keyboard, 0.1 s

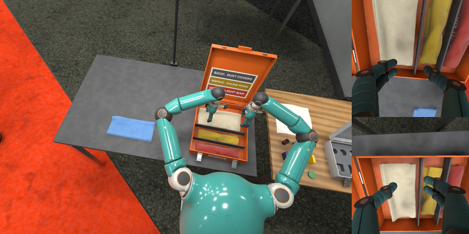R 466 984 502, 0 100 -1, -15 -1 -99, 56, tips 0 -37 145, 12 36 147, -12 36 146. L 253 985 529, 1 100 -1, -14 -1 -99, 55, tips 0 37 145, 12 -36 147, -12 -36 147. Base. Camera 1124, 4 89 46, 100 -5 0

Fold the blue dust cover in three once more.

B -1 4 0.0
